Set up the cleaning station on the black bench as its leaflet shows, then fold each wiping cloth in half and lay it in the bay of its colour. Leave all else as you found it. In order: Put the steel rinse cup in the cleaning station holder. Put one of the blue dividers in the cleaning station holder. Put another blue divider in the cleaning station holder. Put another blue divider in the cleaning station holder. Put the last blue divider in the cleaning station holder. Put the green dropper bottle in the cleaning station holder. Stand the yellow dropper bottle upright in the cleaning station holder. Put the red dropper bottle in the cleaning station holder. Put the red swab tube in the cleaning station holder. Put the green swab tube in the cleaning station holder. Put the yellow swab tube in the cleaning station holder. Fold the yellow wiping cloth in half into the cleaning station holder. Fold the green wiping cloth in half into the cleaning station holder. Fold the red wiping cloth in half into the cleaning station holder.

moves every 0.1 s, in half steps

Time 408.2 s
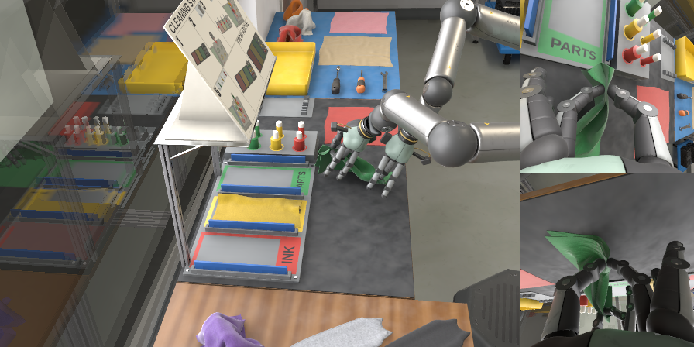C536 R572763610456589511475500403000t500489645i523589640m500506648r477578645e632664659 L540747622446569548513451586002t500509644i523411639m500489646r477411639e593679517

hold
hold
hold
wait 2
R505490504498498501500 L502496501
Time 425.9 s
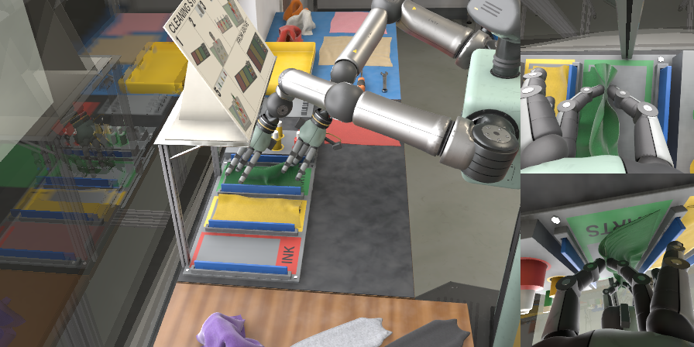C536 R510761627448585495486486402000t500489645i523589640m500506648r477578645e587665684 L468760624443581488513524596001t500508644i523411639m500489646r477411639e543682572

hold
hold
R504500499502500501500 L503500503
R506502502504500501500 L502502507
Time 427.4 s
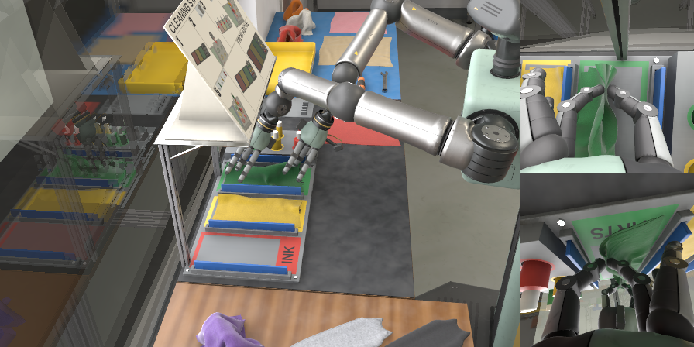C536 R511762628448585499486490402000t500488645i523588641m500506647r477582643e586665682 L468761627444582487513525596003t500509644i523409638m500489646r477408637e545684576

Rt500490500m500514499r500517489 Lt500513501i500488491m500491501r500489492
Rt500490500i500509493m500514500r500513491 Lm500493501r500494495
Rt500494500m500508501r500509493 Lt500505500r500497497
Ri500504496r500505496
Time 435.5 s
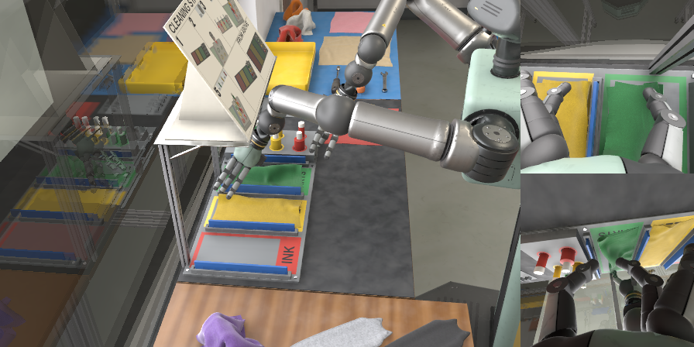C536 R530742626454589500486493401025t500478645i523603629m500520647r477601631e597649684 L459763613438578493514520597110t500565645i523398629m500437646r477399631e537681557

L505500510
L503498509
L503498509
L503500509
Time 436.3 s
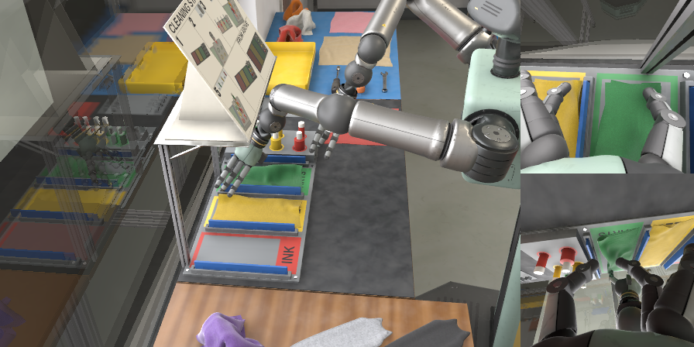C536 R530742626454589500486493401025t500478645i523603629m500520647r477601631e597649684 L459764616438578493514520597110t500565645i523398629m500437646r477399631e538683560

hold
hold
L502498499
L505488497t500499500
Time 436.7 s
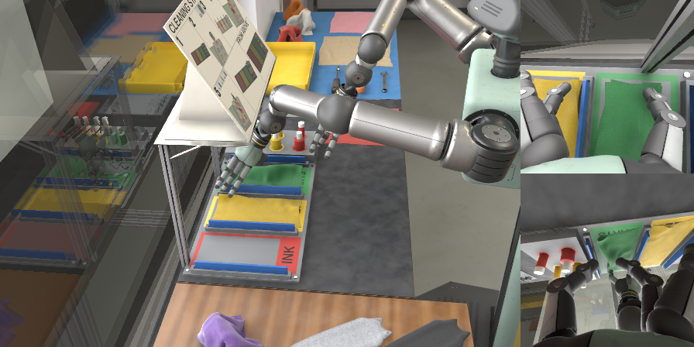C536 R530742626454589500486493401025t500478645i523603629m500520647r477601631e597649684 L460764616438578493514519597110t500565645i523398629m500437646r477399631e538683560

L509474497500502500500
L516462496502500499500
L524454497505500497500
L533456495507500496500
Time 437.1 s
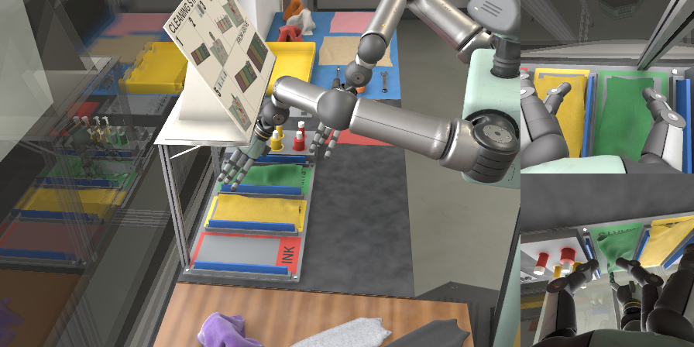C536 R530742626454589500486493401025t500478645i523603629m500520647r477601631e597649684 L464756615439579495514517598109t500564645i523398629m500437646r477399631e537678556

L539460495509500497500
L542464494512500495500
L539466495510500495500
L533470495507498496500
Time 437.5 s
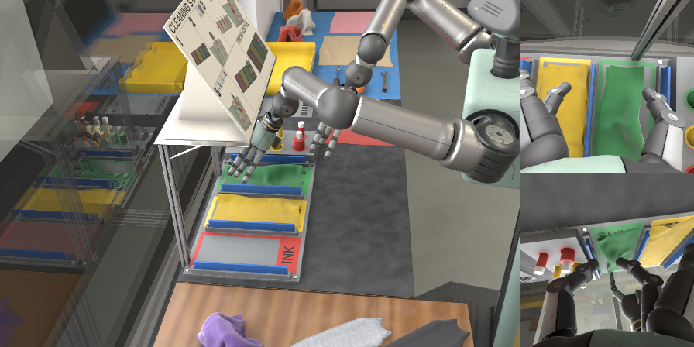C536 R530742626454589500486493401025t500478645i523603629m500520647r477601631e597649684 L472749615442581502515509599109t500564645i523398629m500437646r477399631e536671547

L524480497505500497500
L511490497502500499500
L504496499
hold
hold
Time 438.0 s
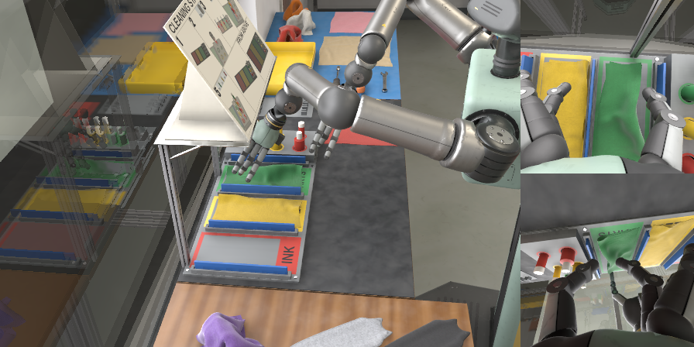C536 R530742626454589500486493401025t500478645i523603629m500520647r477601631e597649684 L474747614442582503514507599109t500564645i523398629m500437646r477399631e536670545

L494504492498500501500
L484512485
L472522475495500503500
L466526469492500506500
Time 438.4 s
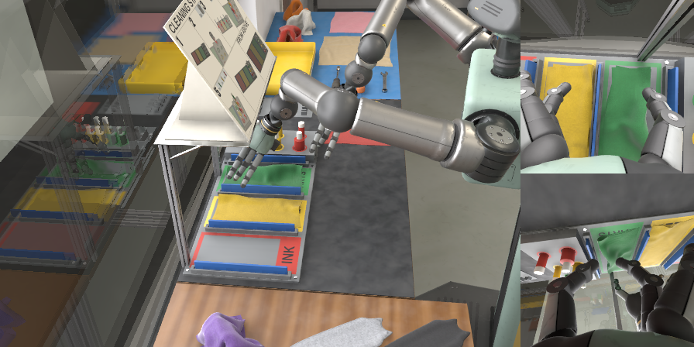C536 R530742626454589500486493401025t500478645i523603629m500520647r477601631e597649684 L469751610441581500514510598109t500564645i523398629m500437646r477399631e536672544

L466528469490500505500
L467532471491500503500
L470538480493500504500
L474542488495500503500
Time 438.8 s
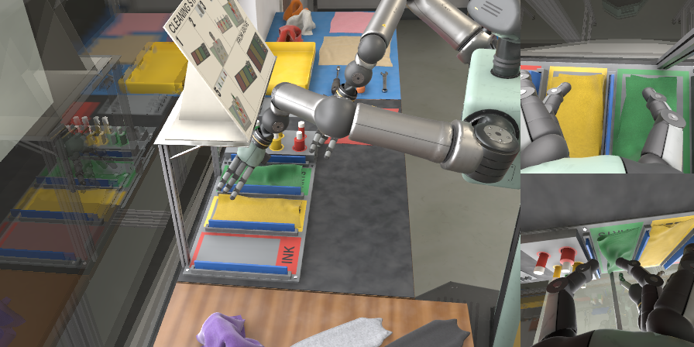C536 R530742626454589500486493401025t500478645i523603629m500520647r477601631e597649684 L462759605439579495514517598109t500564645i523398629m500437646r477399631e535676546

L481536492495500503500
L490524497
L496510499
hold
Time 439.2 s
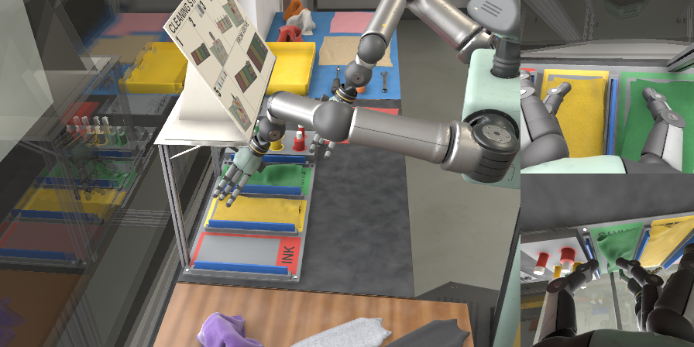C536 R530742626454589500486493401025t500478645i523603629m500520647r477601631e597649684 L459763605438578494514519597109t500564645i523398629m500437646r477399631e534680548

hold
hold
L502500499
L502502499498500499500
L504502499
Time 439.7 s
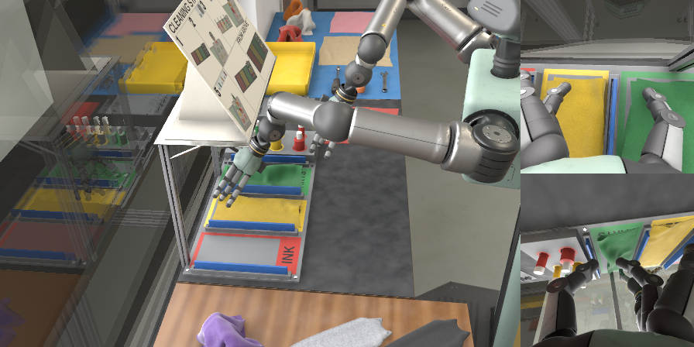C536 R530742626454589500486493401025t500478645i523603629m500520647r477601631e597649684 L459764604439579493514519597109t500564645i523398629m500437646r477399631e534681548

L504502499
L502502499
L502502499
L502502499
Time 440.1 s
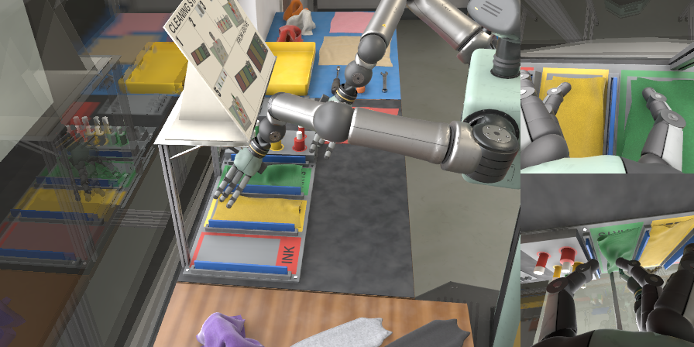C536 R530742626454589500486493401025t500478645i523603629m500520647r477601631e597649684 L459765604439579493514519597109t500564645i523398629m500437646r477399631e534681548

L502502499
L502502499t500501500
hold
L502498499
hold
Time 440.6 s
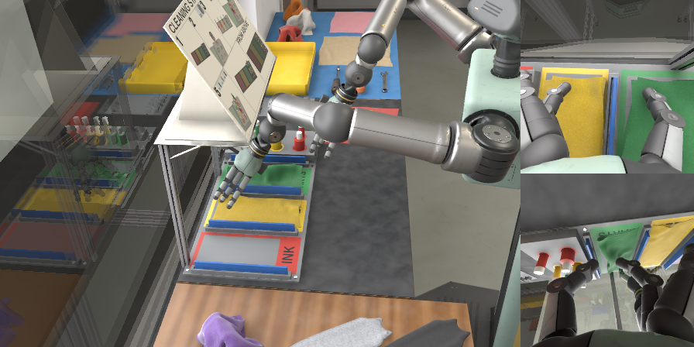C536 R530742626454589500486493401025t500478645i523603629m500520647r477601631e597649684 L459765604439579493514519597109t500565645i523398629m500437646r477399631e534681548

hold
L502498501
hold
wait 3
L501500498
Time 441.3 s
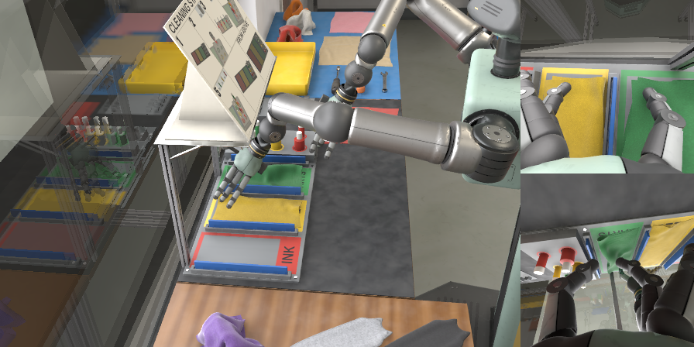C536 R530742626454589500486493401025t500478645i523603629m500520647r477601631e597649684 L459765604439579493514519597110t500565645i523398629m500437646r477399631e534681548

L502500494
L500500492
L501500490t500499500
L501500490
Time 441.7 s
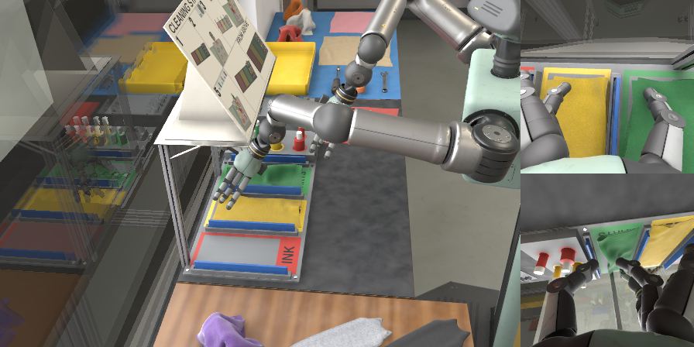C536 R530742626454589500486493401025t500478645i523603629m500520647r477601631e597649684 L459765603439579493514519597110t500565645i523398629m500437646r477399631e534681547

L499500489
L499500489t500499501
L500500487
L501500490
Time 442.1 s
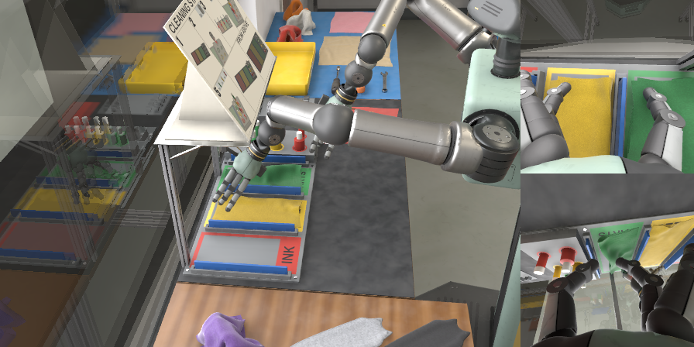C536 R530742626454589500486493401025t500478645i523603629m500520647r477601631e597649684 L459765601439579494514519597110t500565645i523398629m500437646r477399631e534681545

L501500490
hold
Lt500498500
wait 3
L502490499
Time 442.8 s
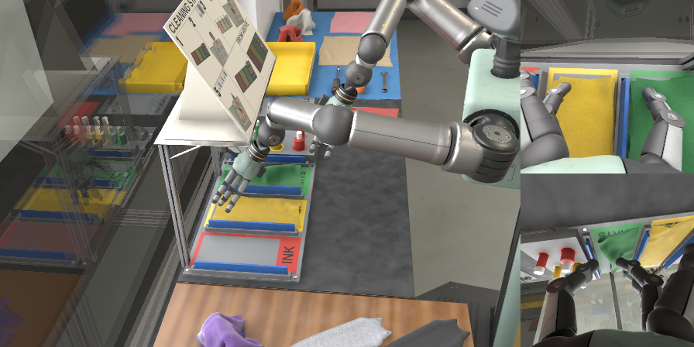C536 R530742626454589500486493401025t500478645i523603629m500520647r477601631e597649684 L459765600439579494514519597109t500564645i523398629m500437646r477399631e534681544

L503480503
L504470516499502502500
L504468526501502504500t500501500
L503474537502500507500
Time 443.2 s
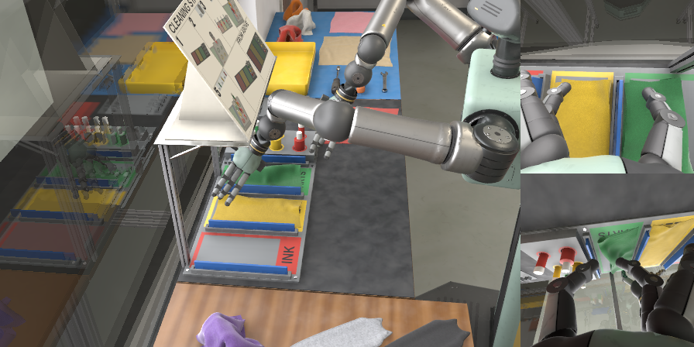C536 R530742626454589500486493401025t500478645i523603629m500520647r477601631e597649684 L459760603437578494514519597109t500564645i523398629m500437646r477399631e534678546

L504484543502500507500
L502488547505502506500
L502490549505502506500
L500494548503500505500
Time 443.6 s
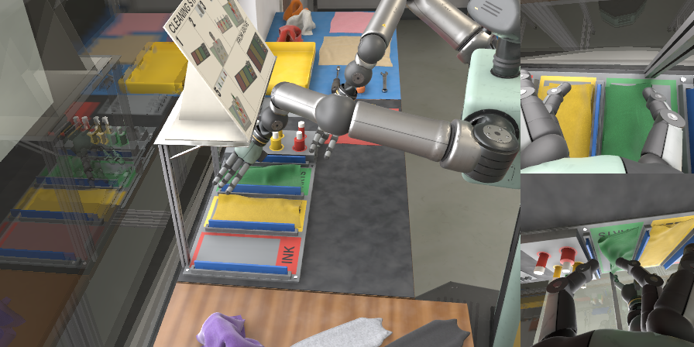C536 R530742626454589500486493401025t500478645i523603629m500520647r477601631e597649684 L459757613434575496514517597109t500565645i523398629m500437646r477399631e536679553

L499498546503500505500
L500500535
L499502525501500502500
hold
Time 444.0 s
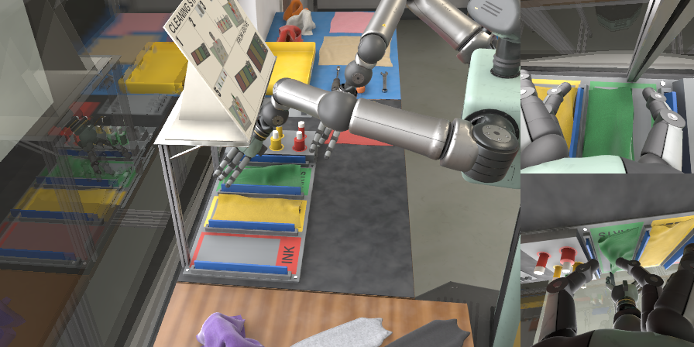C536 R530742626454589500486493401025t500478645i523603629m500520647r477601631e597649684 L458758622432574497514516598109t500565645i523398629m500437646r477399631e538681561

hold
hold
hold
L502498501m500504501
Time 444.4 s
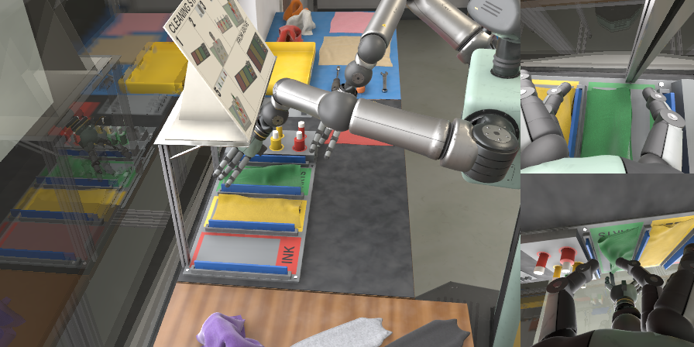C536 R530742626454589500486493401025t500478645i523603629m500520647r477601631e597649684 L458758622432573497514516598109t500565645i523398629m500437646r477399631e538681561

Lm500506501
L502498499m500506501
Lm500506501
Lm500506501
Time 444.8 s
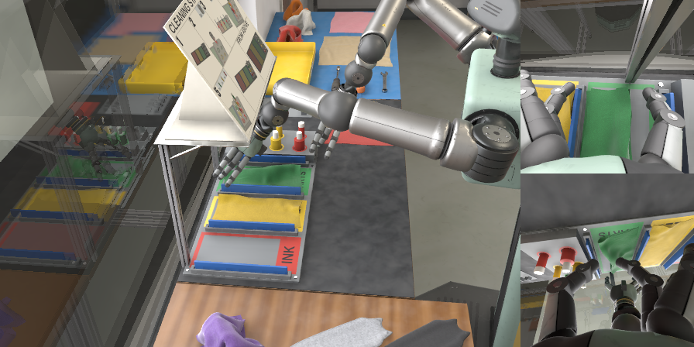C536 R530742626454589500486493401025t500478645i523603629m500520647r477601631e597649684 L458758622432573497514516598103t500565645i523398629m500444647r477399631e538681561

Lm500506501
Lm500506501
Lm500506501
Lm500506501
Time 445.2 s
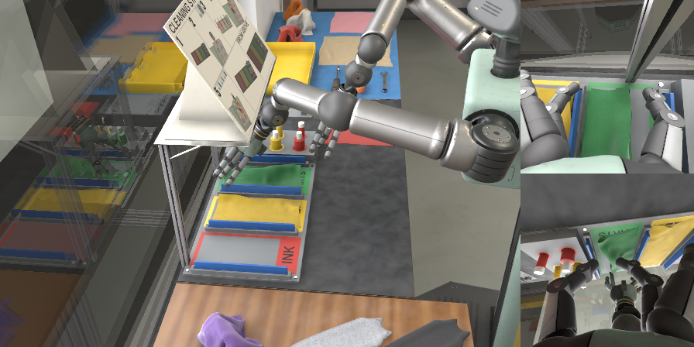C536 R530742626454589500486493401025t500478645i523603629m500520647r477601631e597649684 L458758622432573497514516598096t500565645i523398629m500451649r477399631e538681561

Lm500506500
Lm500506500
Lm500506500
Lm500506500
